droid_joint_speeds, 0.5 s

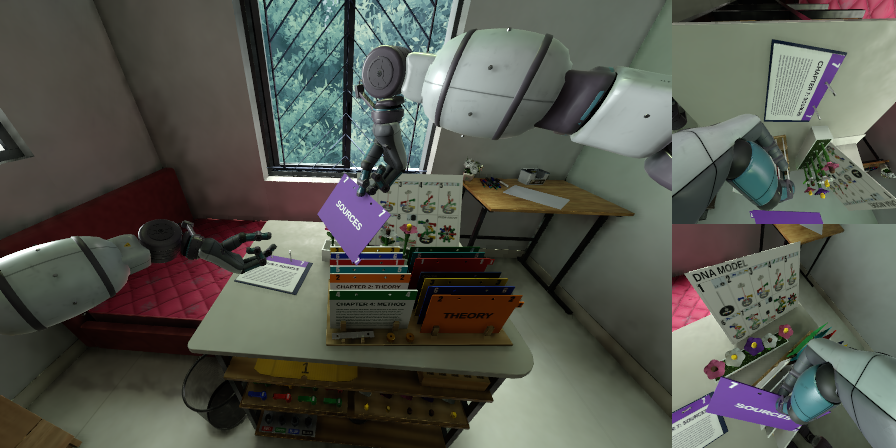R joints 138 34 -91 89 100 -101 130, 767 -75 341, -15 51 -84, 24 -81 -54, 0, tips 21 50 153, 25 66 154, 9 55 79. L joints 91 65 -69 100 -45 45 -54, 770 199 177, 41 -89 19, 15 27 95, 6, tips 22 -39 153, 24 -77 155, 9 -54 92. Torso joints 380. Base. Head 0 32. Camera 242 0 572, 85 0 -53, 0 -100 0

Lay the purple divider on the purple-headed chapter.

[-0.12, -0.28, 0.10, -0.38, 0.40, 0.10, 0.67, 1.00, 0.000, 0.000, 0.000, 0.000, 0.000, 0.000, 0.000, 0.000, 0.000, -0.15, -0.46, 0.30, -0.68, 0.64, 0.92, -0.81, 0.94, 0.000, 0.000, 0.000, 0.000, 0.000, 0.000, 0.000, 0.000, 0.000, -0.003, 0.000, 0.000, 0.000, 0.00, 0.00]
